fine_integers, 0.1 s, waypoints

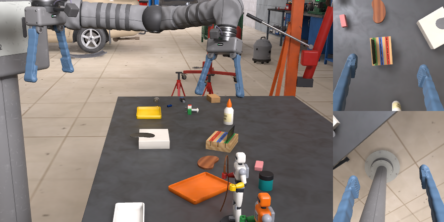R 400 -115 1091, 0 0 -100, 12 -99 0, 124. L 689 269 1002, 6 -31 -95, -99 8 -9, 124. Camera 1186 -818 1286, -51 81 -28, 85 53 1
39958,-11517,109146,-31360,-1877,-4,12400,68943,26880,100173,19877,-21805,4075,12400

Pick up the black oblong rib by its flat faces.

39959,-11522,109141,-31347,-1876,8,12400,73041,26434,96260,21932,-19626,4636,8400
